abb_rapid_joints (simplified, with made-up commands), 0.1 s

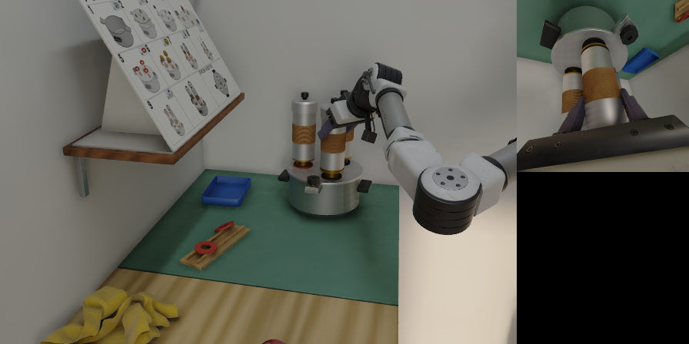R joints -58 77 77 130 115 68 150, 729 -134 226, 54 -47 -70, 65 76 0, 59. Torso joints 667. Base. Camera 466 1092 633, 33 -86 -38, -94 -35 -1
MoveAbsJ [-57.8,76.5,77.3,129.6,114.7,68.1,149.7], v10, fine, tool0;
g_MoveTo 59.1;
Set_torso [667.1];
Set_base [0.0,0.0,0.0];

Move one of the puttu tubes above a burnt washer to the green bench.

MoveAbsJ [-57.0,77.4,74.8,129.3,112.7,69.5,149.7], v100, fine, tool0;
g_MoveTo 49.3;
Set_torso [668.0];
